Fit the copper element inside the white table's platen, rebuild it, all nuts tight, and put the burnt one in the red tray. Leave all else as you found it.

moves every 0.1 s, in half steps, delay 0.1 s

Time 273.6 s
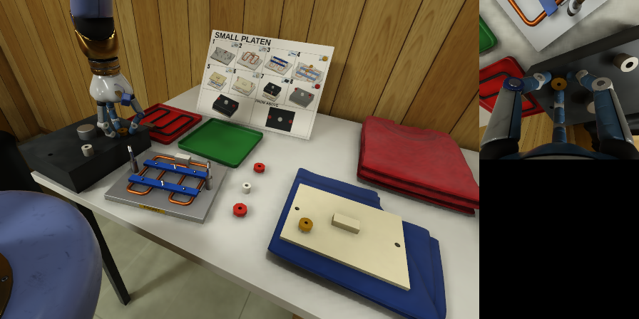C537 R430585388500600500402500479028t500478647i519511647m481511647e463473332

Rt500505500i495497500m505497500
Rt500501499i498499499m502499499
Rt500505497i493496496m507496496
Rt500509495i488493493m512493493
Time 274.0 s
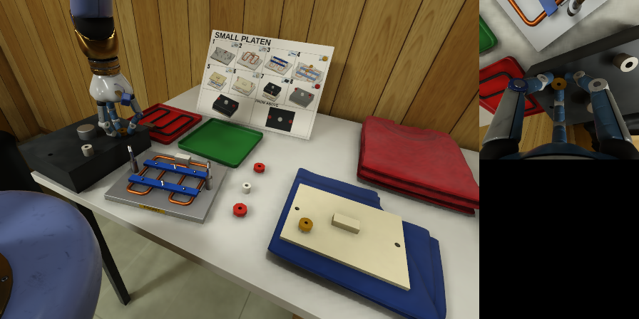C537 R430585388500600500402500479022t500481647i516510648m484509648e463473332

Rt500512495i485492492m515492492
Rt500511495m514492492
Ri487492493
hold
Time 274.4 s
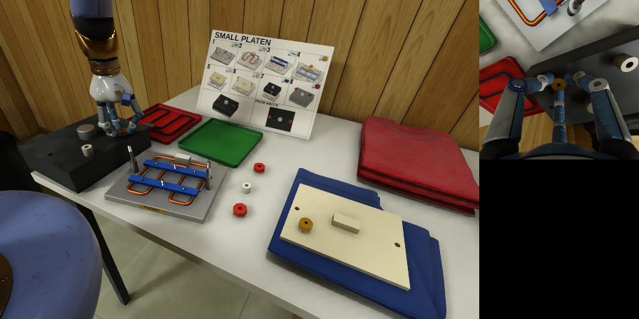C537 R430585388500600500402500479019t500482646i515509646m485509646e463473332

hold
R502484499500496500500
R509472495500486500500
R535476480500460500500
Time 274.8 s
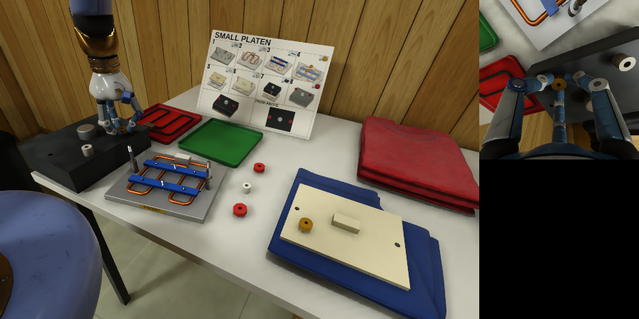C537 R430583388500600500403500477019t500482646i516509646m485509646e463472331

R560486464500430500500
R582492453500410500500
R589498449499400498500
R589500449499398498500i486493493e577510440
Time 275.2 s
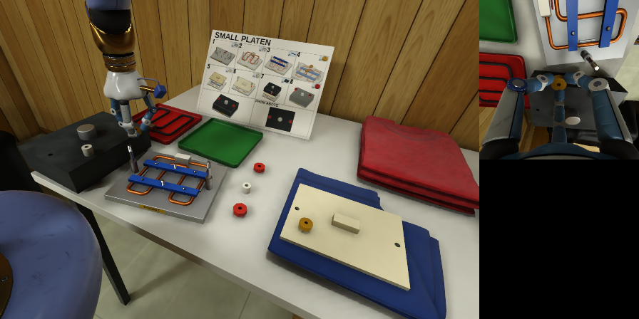C537 R444580380500600501429500430019t500482646i516508646m485509646e474469323

R586500448497400499500e575514436
R581500451497408499500e565512439
R569500459499420498500e553512445
R551504471499442498500e536512461
